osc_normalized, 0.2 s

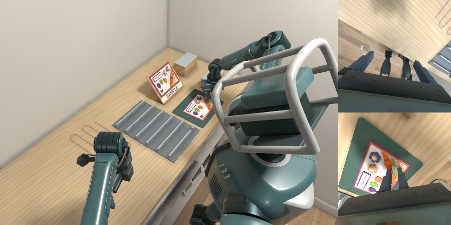R 224 -592 26, 0 2 -100, -87 -49 -1, 17. L 402 110 229, 0 0 -100, 0 -100 0, 110. Base. Camera 173 420 920, 18 -68 -71, -96 -29 2

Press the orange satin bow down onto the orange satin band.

[0.023, 0.126, 0.095, -0.004, 0.002, -0.136, 0.58, 0.000, 0.000, 0.000, 0.000, 0.000, 0.000, -1.00, 0.000, 0.000, 0.000]
